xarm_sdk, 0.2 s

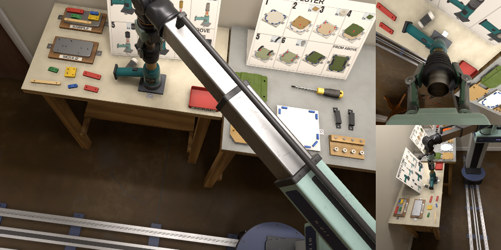R 704 -609 1019, 1 -1 -100, -82 -58 0, 57. Base. Camera 566 11 1860, -2 -40 -92, -99 -12 7
arm.set_servo_cartesian([703.6, -609.0, 1018.7, -179.9, -0.8, -54.8])
arm.set_gripper_position(506)
base.move(0.0, 0.0, 0.0)

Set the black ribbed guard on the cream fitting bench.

arm.set_servo_cartesian([702.6, -607.8, 1077.3, -179.9, -0.6, -55.6])
arm.set_gripper_position(425)
